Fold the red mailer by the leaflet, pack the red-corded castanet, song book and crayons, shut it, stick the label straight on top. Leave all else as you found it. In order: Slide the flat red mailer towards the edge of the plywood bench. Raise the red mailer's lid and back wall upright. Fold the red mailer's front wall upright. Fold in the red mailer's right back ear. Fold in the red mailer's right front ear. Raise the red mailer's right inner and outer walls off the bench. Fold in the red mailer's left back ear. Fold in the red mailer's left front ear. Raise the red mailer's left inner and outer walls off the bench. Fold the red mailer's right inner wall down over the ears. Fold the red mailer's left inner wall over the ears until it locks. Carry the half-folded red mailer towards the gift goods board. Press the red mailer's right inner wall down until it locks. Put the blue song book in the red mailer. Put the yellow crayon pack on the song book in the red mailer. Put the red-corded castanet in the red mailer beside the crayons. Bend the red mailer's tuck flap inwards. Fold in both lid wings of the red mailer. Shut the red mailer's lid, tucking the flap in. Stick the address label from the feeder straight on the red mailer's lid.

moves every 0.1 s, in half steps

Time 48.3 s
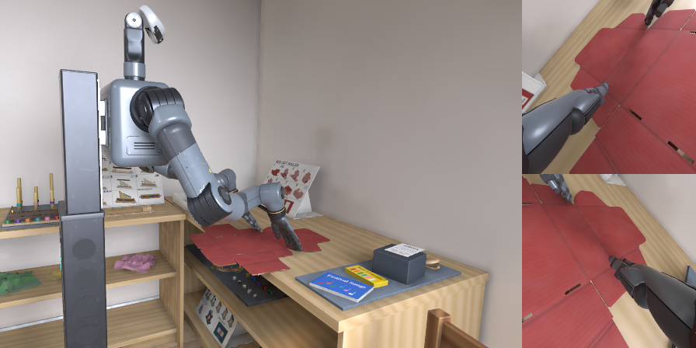C508 R515611550481596478564529571029t559603574i533643596m506654601r478644597e470551462 L474611621473596494406472480028t558397574i533357597m506347601r478358600e377542632

R497506497497496505500
L491506498497498505500
Rm500495506 Lm500507507
hold
L496504501500500506500
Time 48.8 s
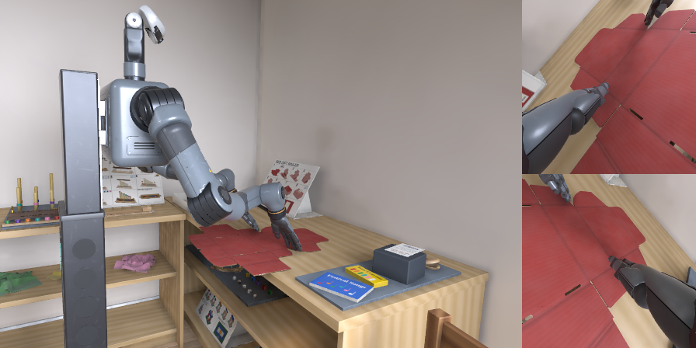C508 R515611550481596479563529572028t559603574i533643596m506653601r478644597e471551462 L474611620473596493406472479028t558397574i533357597m506348601r478358600e376543632

R493498498495502504500 L497498503500502506500m500507507
R489488497497504503500m500495505 L498490509499504504500m500506506
R481478485499498502500m500496504 L501482525498512501500
R477472465502490499500m500497503 L503478543498520492500m500502503
R474478435509476495500m500503497 L502492568498528480500m500498498
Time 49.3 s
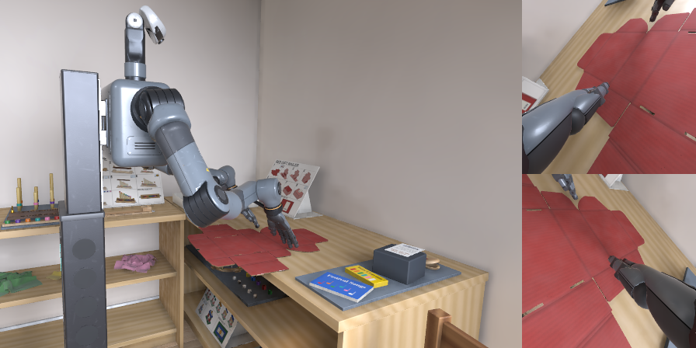C508 R511606545483596479560527575026t559603574i533643596m506648606r478644597e469550457 L474608628476597496404475491025t558397574i533357597m506353607r478358600e375539635

R470490407515460493500m500504496 L496512591498534471500m500495495
R465498391515450493500m500504495 L494522604498538465500m500495495
R465502389515450493500 L495524608497540463500m500496496
R466508402516452497500 L502526596496538466500
R468516416516456504500 L510528576495532470500
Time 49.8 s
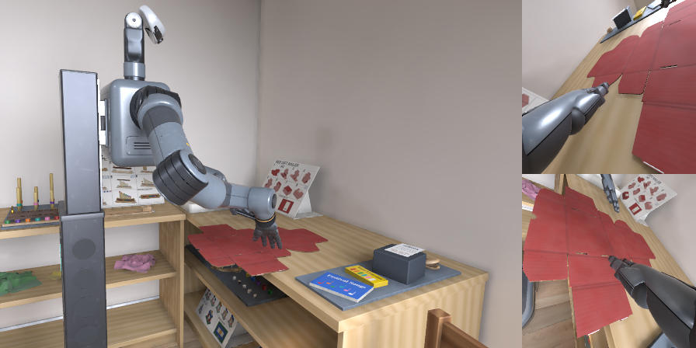C508 R503606520495599487527514595028t559603574i533643596m506653601r478644597e461530428 L474613651502600497403503523028t558397574i533357597m506347602r478358600e371530642

R469522417514458506500 L520530559496530472500
R465526412513456509500 L525534541495532476500
R466530416514458511500 L524536524494528481500
R474534435511466509500 L517530509495516489500
R483538457508478506500 L508522500
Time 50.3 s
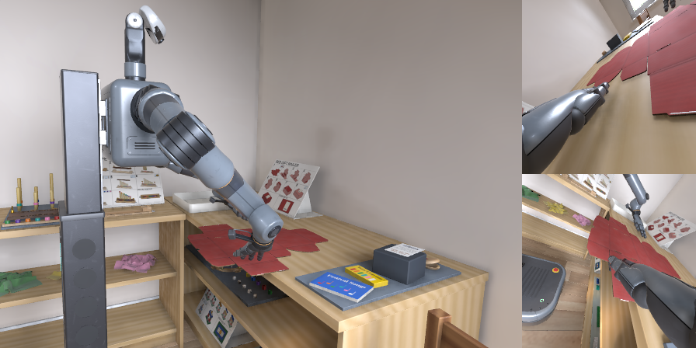C508 R493614499491600498486501599028t559603574i533643596m506653601r478644597e464510421 L481622660520597489413523544028t558397574i533357597m506347601r478358600e388537636

R489536478503490503500 L502510499
R496530493
R500522500
R500516500m500499502r500501499
Rr500501499
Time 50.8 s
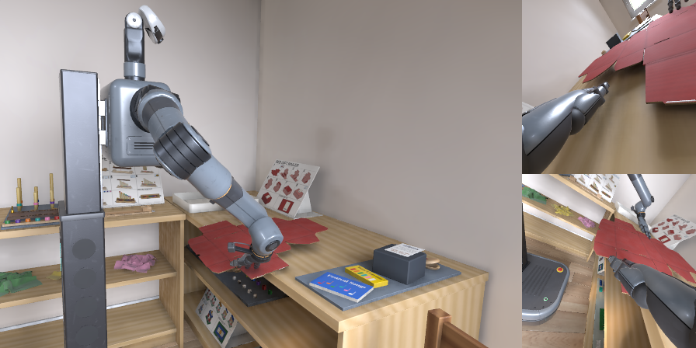C508 R492620497490599499483499599028t559603574i533643596m506653601r478646596e463515422 L481623660520597489413523544028t558397574i533357597m506347601r478358600e389537636

R502504499498500501500m500499501
Rr500499501
R501502502 L498500501
hold
hold
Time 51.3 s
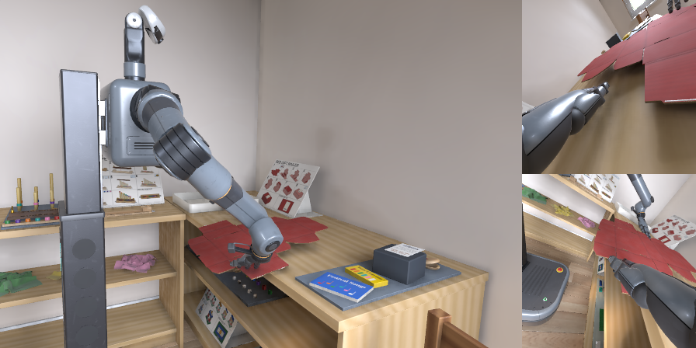C508 R492621497490599500483499599028t559603574i533643596m506653601r478646595e463516422 L480623660520597490413523544028t558397574i533357597m506347601r478358600e389537636

Rm500499501r500498501
Rm500499502r500498502 L504500499r500497497
Rr500496503 L512500492
R501502498m500499501r500497503 L523500480
Rr500497503 L536500468r500498498
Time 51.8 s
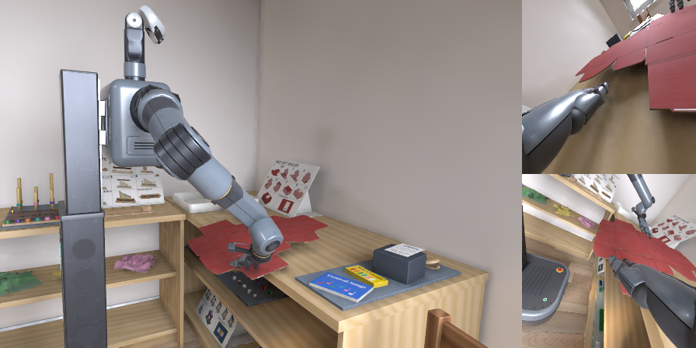C508 R492620498490599500483499599028t559603574i533643596m506652602r478645595e463516422 L484623658520597489413523544028t558397574i533357597m506347601r478355597e390538635

Rr501495505 L545500461502502499500r500500499
Rm500501500 L550498458502504499500r500501501
Rm500500501 L545496455500508500500
L542494454500512500500r500501500
R499500496m500499500r500496505 L539494457500514500500r500501500
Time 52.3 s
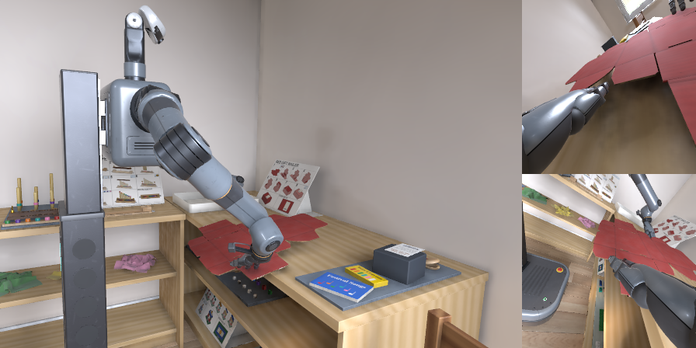C508 R492620498490599499483499599028t559603574i533643596m506653602r478643597e463516422 L496622646519597488417522550028t558397574i533357597m506347601r479359601e398539632

R493488498497502497500m500500499 L531494465500512500500
R487474500498504492500r500498503 L520496477500510500500r500496495
R481460508500506487500r500501500 L507496489
R475454526500508485500r500503497
R475464562497512490500r500503497e482510495
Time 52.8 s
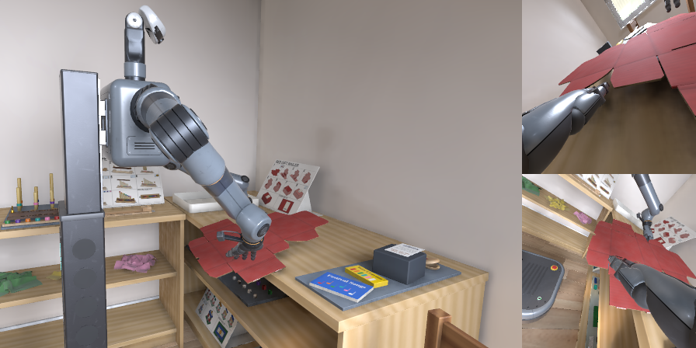C508 R488612501499600499488501599028t559603574i533643596m506653601r478643599e462507419 L500621642518597487420522555028t558397574i533357597m506347601r479359601e403538630

R478474594493514496500e470576511 L499500502
R483482612491516498500
R485486617491518498500
R483490618493520498500
R478496615498522499500 L500500500
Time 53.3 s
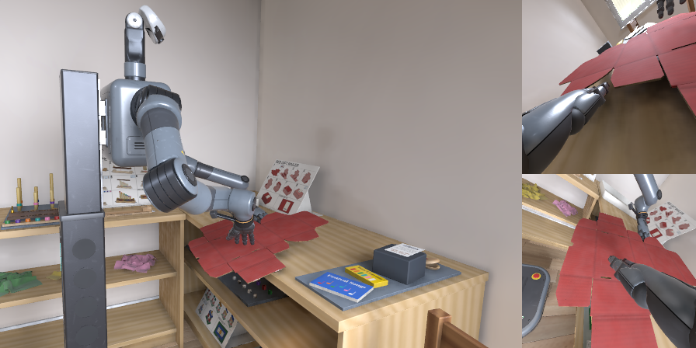C508 R484608528499600492503509600028t559603574i533643596m506653601r478644597e455534429 L500621642518597487420522555028t558397574i533357597m506347601r479359601e403538630

R468510610506524498500
R462522603511524497500
R463530586513520496500 L499500498
R471534563513516496500
R484536530511508497500
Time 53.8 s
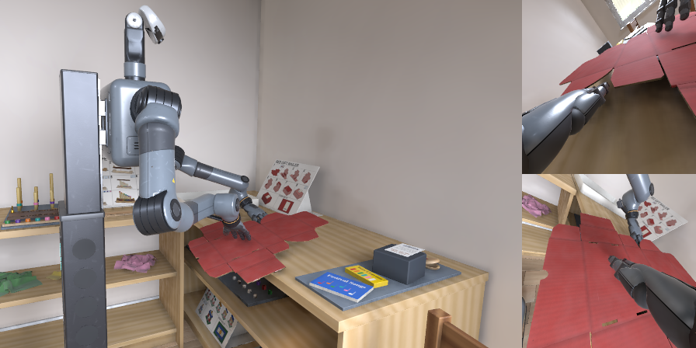C508 R475615554500600500525500597028t559603574i533643596m506653601r478644597e442554447 L499621642519597487420522555028t558397574i533357597m506347601r479359601e403538630

R494534508510502497500
R500534500508500498500
R499534498506500498500m500499501
R498530499504500499500m500499502 Li500502502
R498524499m500499502 L500496500i500502502
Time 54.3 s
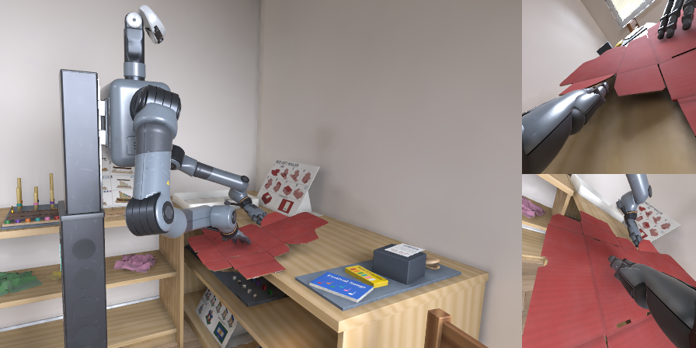C508 R476621555503600508525492596029t559603574i533643596m506655598r478645596e438555448 L499621642518597487420522555028t558397574i533358598m506347601r478359601e403538630

Rm500498503 L499484498500504500500e489492514
Ri500499501m500496505r500498503 L496468493498508501500i500500499e484486522
R499510498495498504500m500495506r500497503 L493450485496518501500t499500500i500498497
Ri500500501m500494507r500497504 L491438478493526504500t499499500i500497496
Rm500494508r500496504 L491436471492534507500
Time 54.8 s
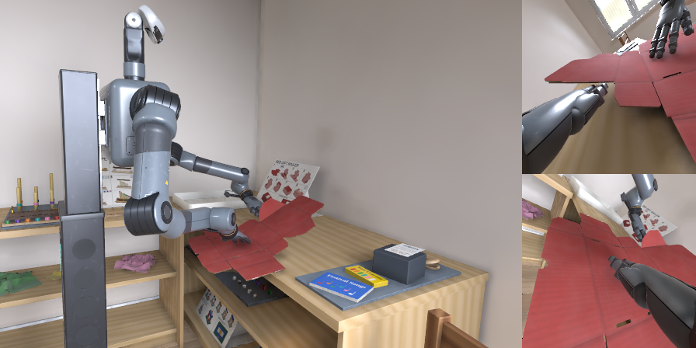C508 R476621555504599511525488596030t559603574i533643596m506656597r478646594e437555447 L497610638514597483428522566027t555396574i533358597m506347601r478359601e400535634

Rm500493508r501496505 L488438468488536510500t501500500i500499499
Rm500493509 L481446464487534512500t504501500
R497516497i500501499m500492509r501495506 L471454461488530514500
R496516495m500491509 L463464455488526516500t504501499
Ri500501498m500491509 L455474455488522516500t500500499i500499499
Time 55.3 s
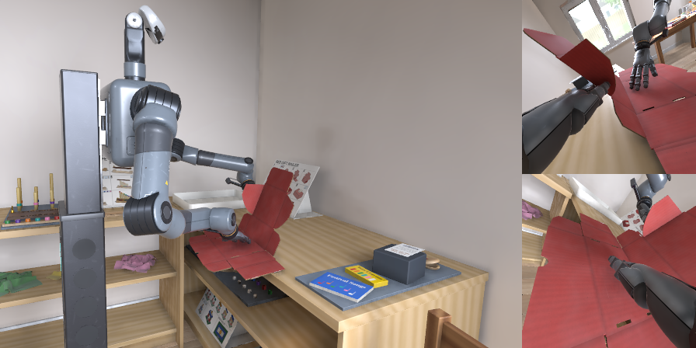C508 R476621556504599512525488596030t559603574i533644596m506655599r478645596e437555447 L490599629499596472445522581028t559397574i533358597m506347601r478359601e402530637

Rr501495505 L449488455488520516500t499500500e484494509
Rm500492509 L447500455489516518500t501500500i500499499
Ri500501498 L446508458489514520500i500499499
Ri500501498m500492509 L446518460489510520500
Ri500501499m500493508 L449522463491508519500t497499500
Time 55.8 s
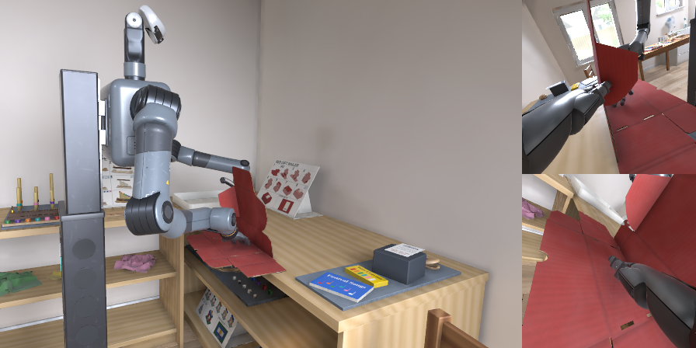C508 R475621556503599511524489596027t559603574i533641598m506653601r478642599e438555447 L476598618480591464453523585030t562398574i533357596m506347601r478359601e397531638

Ri500502498r500499501 L454526466491508519500
L465532473493506517500t495498500
Ri500503496m500493507r500500501 L473536481494504514500r500501500
Rm500493507r500500501 L477538486496504514500r500497496
Rr500500501 L478536490495504512500t497499500i500501501
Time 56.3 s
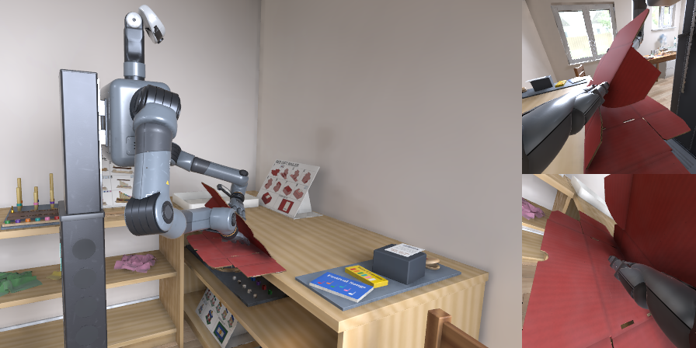C508 R475622555503599510524489596029t559603574i533644596m506653601r478643599e438555447 L465607611464584459455523586029t558396574i534355594m506347601r479360602e398535635

L483528493497502509500t499500500
R499510496 L488520495498500507500t500500501i500502503
Rm500492508r500500499 Li500503504
Lt501500500
Li500503503
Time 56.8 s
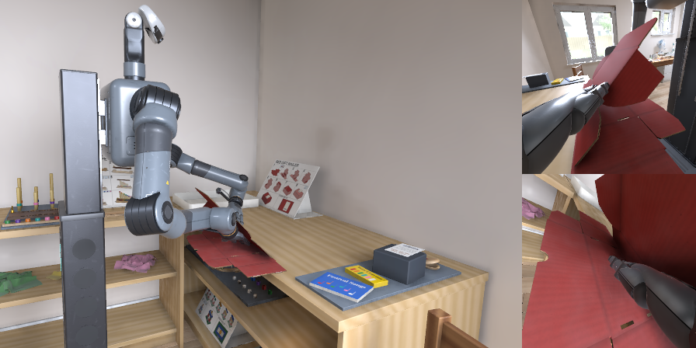C508 R475621555503599510525489596028t559603574i533644596m506653601r478642600e438555447 L463609610461581456454524586030t558397574i534355594m506347601r478359601e399536633

Rr500501498 Li500503503m500501501
Rr500501497 Lt501500500i499504505
Rr500502497 Li499505506
Rr500502496 Lt499500500m500501501
Rm500493508r500502496 Li499506506
Rr500502495 Li499506507
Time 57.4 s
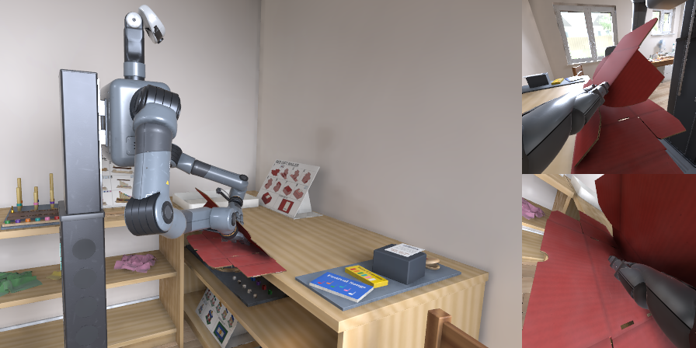C508 R475621555503599510525489596029t559603574i533644596m506653601r478643599e438555447 L463609610461581456454524586028t558397574i533356595m506347601r478359601e399536633

Rr500502495 L498506501502502501500i499506507
Rr500504493
Rr500502497 Li499507507r500501500
Rm500490510 L498506501r500497496
Rm500490511r500503496 L498506501504502501500i499507508
Rr500503497
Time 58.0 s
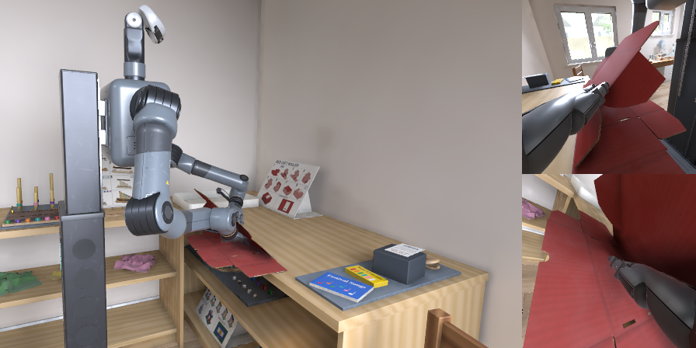C508 R475622555503599510525490596030t559603574i533644596m506655599r478644596e438555447 L463609610461581456454524586028t558397574i533356595m506347601r479360602e399536633

Rm500489511 Li499507508
Rm500489511
R501508498m500489511r500500501
Rm500488512 Li499508508
Rr500499502
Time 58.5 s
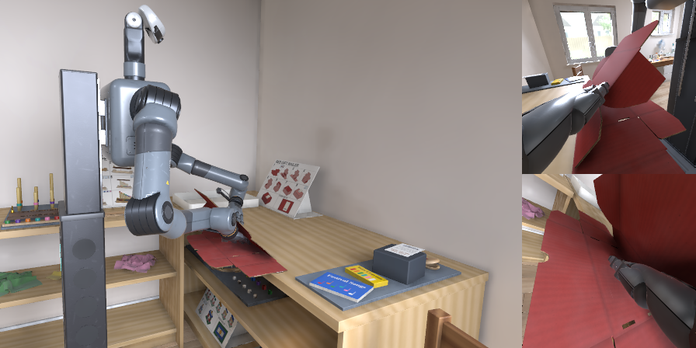C508 R475622555503599510525490596029t559603574i533644595m506654600r478646595e438555448 L463609610461581456455524586028t558397574i533357597m506348602r478359601e399536633

Rm500488512r500499501
Rr500498501
Rr500501499
Rm500488512r500500499
Li499507507
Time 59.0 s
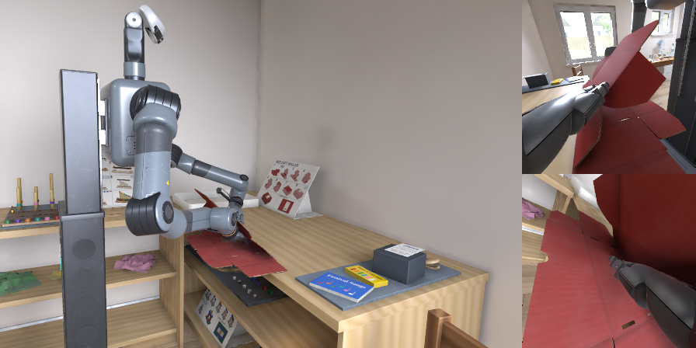C508 R475622555503599510525489596029t559603574i533644595m506653601r478645596e438555448 L463609610461581456455524586028t558397574i533358597m506348602r478359601e399536633

Rm500488512r500500499
Rr500501499 Lr500501500
Rm500487513 Lr500497496
hold
Rm500487513r500501499
hold
Li499507508
Rm500487513
hold
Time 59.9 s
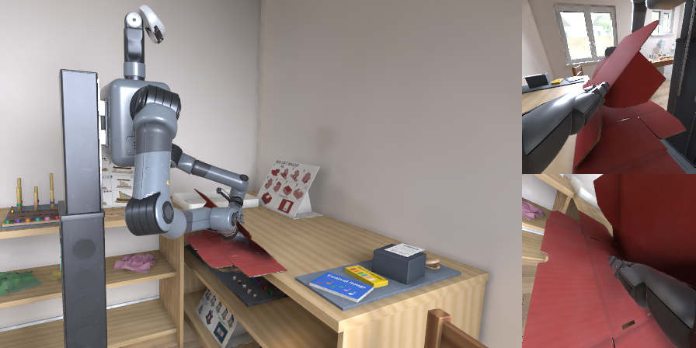C508 R475622555503599510524489596029t559603574i533644595m506653601r478644598e438555447 L463609610461581456455524586028t558397574i533357596m506348602r478359601e399536633

Rr500501498
Li499507507
Rr500502498 Li499506507
Rr500502498
Rr500502498
Li499507507
hold
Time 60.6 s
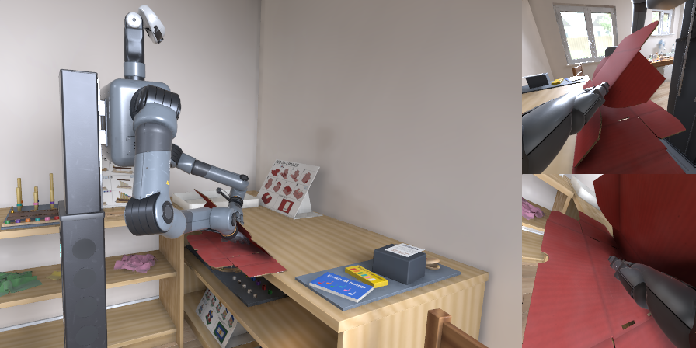C508 R475622555503599510525489596029t559603574i533644595m506653601r478644597e438555447 L463609610461581456454524586028t558397574i533357597m506348602r478359601e399536633

L501500502506502498500i499506506r500501500
L511482503508500493500r500497496
L526464511512498484500i499506506e478478525
Rm500487512 L549448523515494475500
Rr500499501 L568446538516490470500i500503502
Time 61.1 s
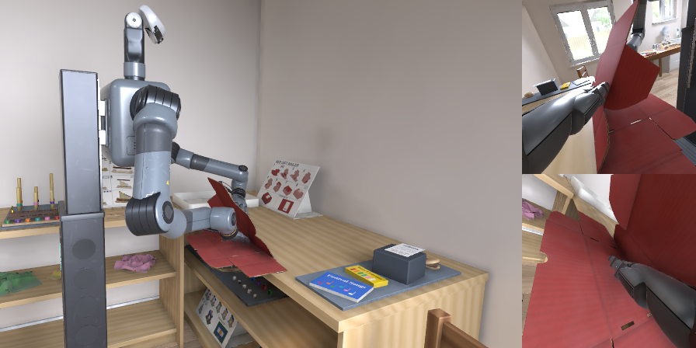C508 R475621556503599511524489596028t559603574i533644595m506652603r478645596e438555447 L471601614475589463455523586025t558397574i533363603m506348602r478359601e396533637

L583462552516488470500
L585488562517486472500t499500500i501495495
L579512568515486475500
L566532574515488479500t501500500i501495495
Rm500489510 L542548583516488485500t501500500i500497497
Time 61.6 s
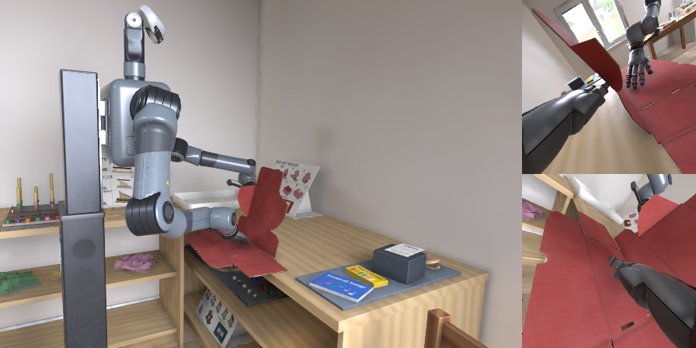C508 R475621556503599511524489596028t559603574i533644595m506652603r478644597e438555447 L492602632499597474450522584027t558397574i533359598m506348602r478359601e406530635

R498512492 L516552589517490488500
R497504489489500503500 L489542595516492491500
R495494485487500504500 L466526596515492495500
R492482481487498504500 L447510595514492498500
R487472479487496504500 L437496588512496498500e458488534
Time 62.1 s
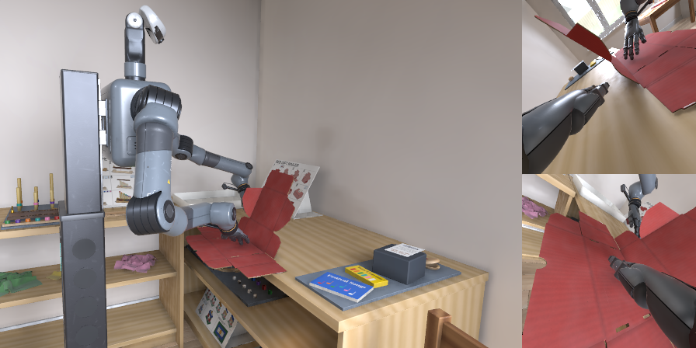C508 R474618553502600505524495597025t559603574i533644595m506646609r478644597e439554446 L485609657506599487444514582028t558397574i533357596m506348602r478359601e412527634

R480468475489494503500m500493506 L425490564511498501500e418494546
R467470472490490503500m500496504 L416488534511500503500e383500548
R443476465492484502500m500507494 L408484499510502505500e364494541
R425484458494480502500m500509492 L406480474510504505500e368482533
R412492449496478501500m500510491 L402478459508506506500
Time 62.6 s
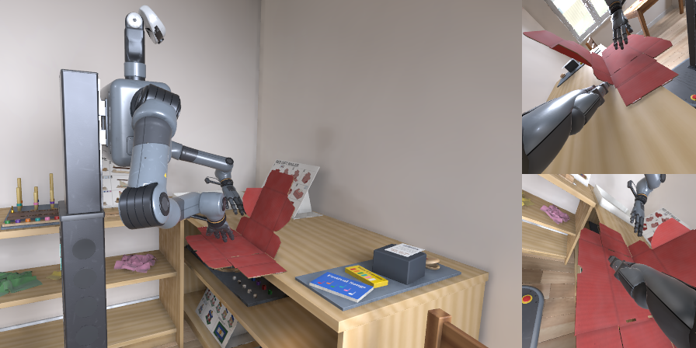C508 R463612545500600499513501599026t559603574i533644595m506646608r478644597e438548438 L464606662503600497445504583028t558397574i533357596m506348602r478359601e382525645

R407500447500476500500m500506493 L403478454508508506500
R404508443506478500500 L428476442503508510500
R406518443513484502500 L462478428497508511500
R416538450518490503500m500501499 L501478412491506513500
R430556461521496502500 L529478402486506517500
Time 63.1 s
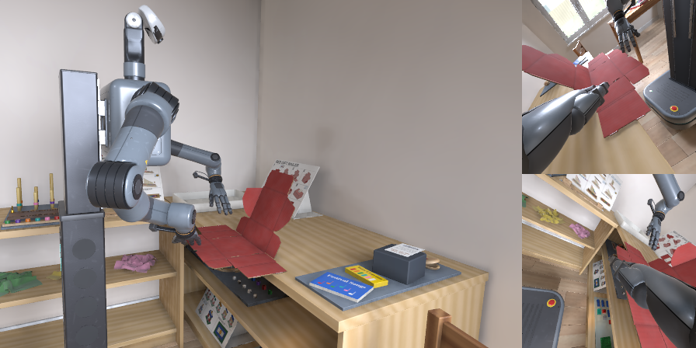C508 R436617530499600509496491599029t559603574i533644595m506653601r478644597e428534424 L449599642492600498451498587028t558397574i533357596m506348602r478359601e364517647

R449560476521500500500 L544478395484506517500e546516501
R469552488516502499500 L545478399484506515500e550516500
R486532496509502502500 L535482414487506512500r500501500
L525486438490504509500r500497496
R500502500 L513492467
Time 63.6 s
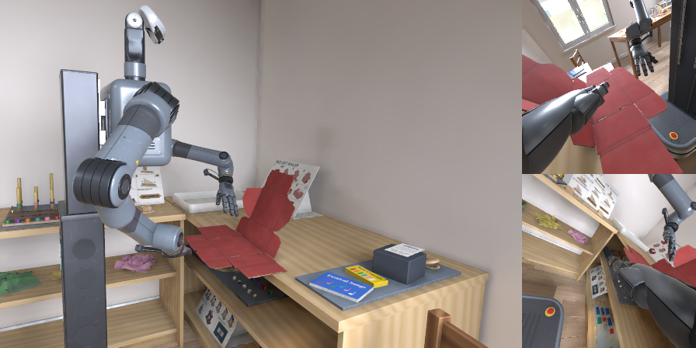C508 R430626528499598519497481598029t559603574i533644595m506653601r478644597e422533424 L458594620480597487455502589028t558397574i533357596m506348602r479360603e375522646

L505498488497500503500
hold
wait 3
R502500499
hold
hold
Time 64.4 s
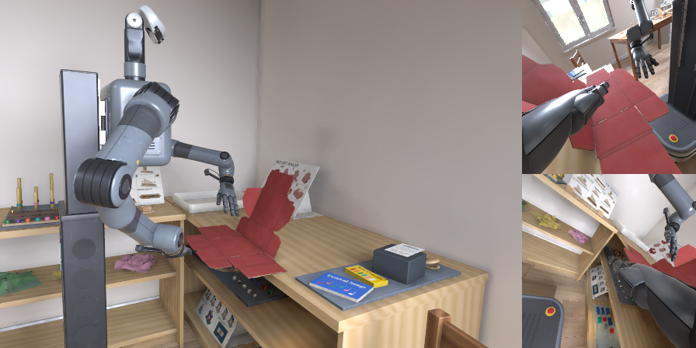C508 R430626528499598519497481598029t559603574i533644595m506653601r478644597e422533424 L458594620479597487455503589028t558397574i533357596m506348602r478359601e376522646

hold
Lt509506503i499504505m500501502r500501500
Lt522529518i498512513m500511510r502518512
Lt517558536i497527522m500527518r506565515
Lt486583546i497529521m500534519r508594484
Lt441592533m500531513r506576456
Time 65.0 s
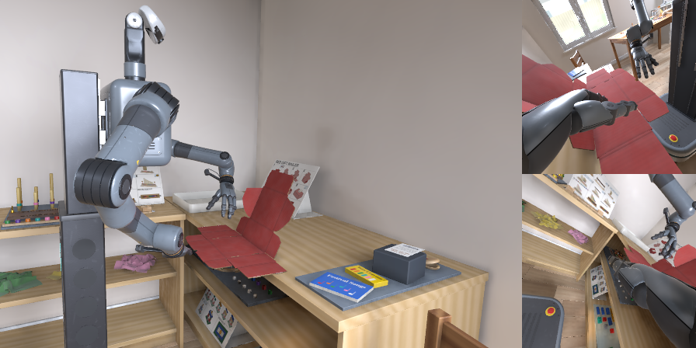C508 R430626528499598519497481598029t559603574i533644595m506653601r478644597e422533424 L458594620479597487455503589054t576448607i530381618m506372619r485423617e376522646

Lt446563516i499512506m500519506r502537451
Lm500511502
Lt488513497
R502500499 Lt492505498r500500497
R507492494489498499500
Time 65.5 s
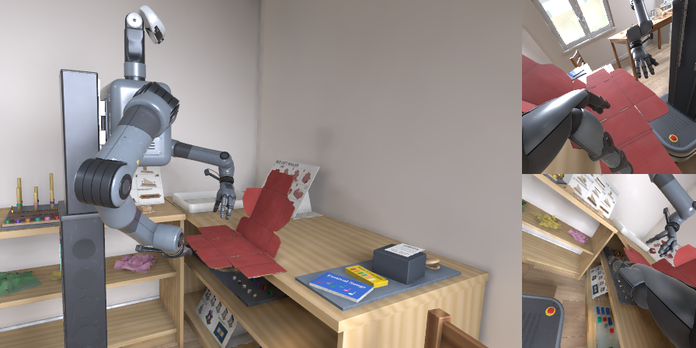C508 R431626528499598518496482598029t559603574i533644595m506653601r478644597e422533424 L458594620479597487455503589096t519512622i529395624m506392625r487460567e376522646

R514482483476494497500
R522474475463490496500
R526468469455488497500e535502498
R528466469453488495500e537510506
R530468474457490496500
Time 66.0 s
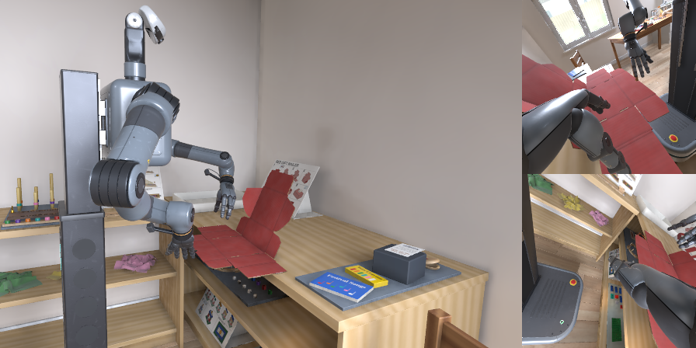C508 R437618519503598482487518598029t559603574i533644595m506653601r478644597e429533423 L458594620479597487455503589096t517513622i529395624m506393625r487460567e376522646

R528480488472494498500
R527490498485496500500
R526496503496496499500
R526498503499496498500
R523500501500496500500
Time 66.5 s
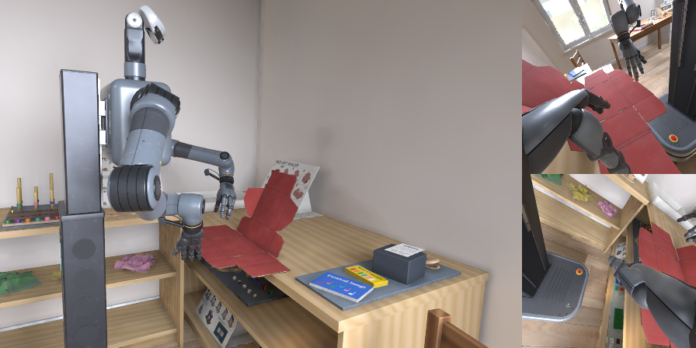C508 R444616518505596473484528595029t559603574i533644595m506653601r478644597e437536426 L458594620479597487455503589096t517513622i529395624m506393625r487460567e376522646

R523500499500496500500
R523500499500496500500
R523498499500494500500
R521498500
R515500500500498500500
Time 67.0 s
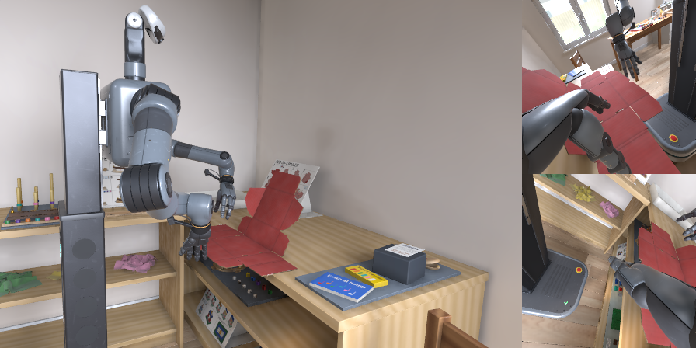C508 R450616518506596473480528594029t559603574i533644595m506653601r478644597e443535426 L458594620479597487455503589096t517513622i529395624m506393625r487460567e376522646

R503502497500498500500
R492502494
R485502492
R484502490
hold
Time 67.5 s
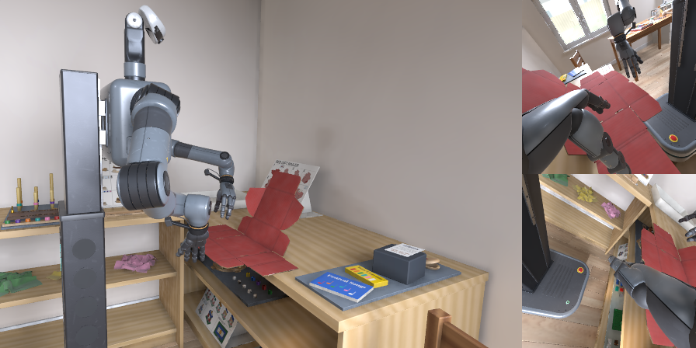C508 R448616517506596473479528594029t559603574i533644595m506653601r478644597e442534425 L458594620479597487455503589096t517513622i529395624m506393625r487460567e376522646

hold
R500500500
hold
L501500498t500499500i500501500m500502500
L512504486
L528508469499496498500t500497501i500502501m500502500
